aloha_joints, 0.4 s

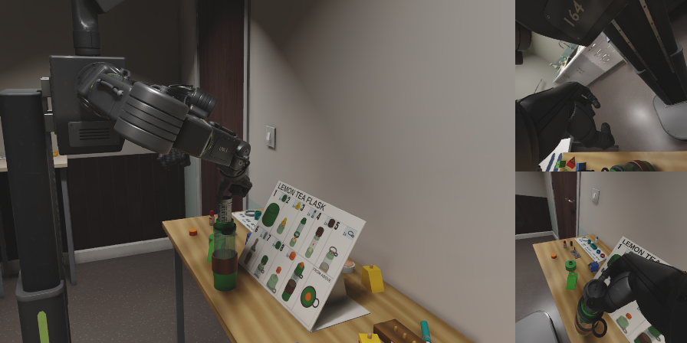R joints 48 86 -74 131 91 -30 11, 351 -203 256, -24 39 -89, 85 53 0, 21, tips 13 15 105, 13 61 105, 5 37 56, -8 35 49, -18 34 45. L joints 79 9 -88 113 -71 66 119, 243 -112 318, 1 -13 -99, 92 40 -4, 18, tips 13 -18 91, 14 -60 91, 5 -36 62, -8 -33 55, -18 -33 50. Torso joints 924. Base. Camera -9 -1190 586, 40 88 -24, 91 -41 2
[1.377, 0.156, -1.542, 1.972, -1.240, 1.156, 2.084, 0.22, 0.013, -0.018, 0.091, 0.014, -0.060, 0.091, 0.005, -0.036, 0.062, -0.008, -0.033, 0.055, -0.018, -0.033, 0.050, 0.832, 1.507, -1.298, 2.291, 1.595, -0.527, 0.188, 0.26, 0.013, 0.015, 0.105, 0.013, 0.061, 0.105, 0.005, 0.037, 0.056, -0.008, 0.035, 0.049, -0.018, 0.034, 0.045, 0.924, 0.000, 0.000, 0.000]

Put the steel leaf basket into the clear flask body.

[1.377, 0.156, -1.542, 1.972, -1.240, 1.156, 2.085, 0.23, 0.013, -0.018, 0.090, 0.014, -0.060, 0.091, 0.005, -0.037, 0.062, -0.008, -0.034, 0.055, -0.018, -0.033, 0.050, 0.765, 1.451, -1.344, 2.219, 1.543, -0.453, 0.149, 0.08, 0.014, 0.022, 0.104, 0.013, 0.055, 0.104, 0.005, 0.037, 0.056, -0.008, 0.035, 0.049, -0.017, 0.034, 0.045, 0.924, 0.000, 0.000, 0.000]
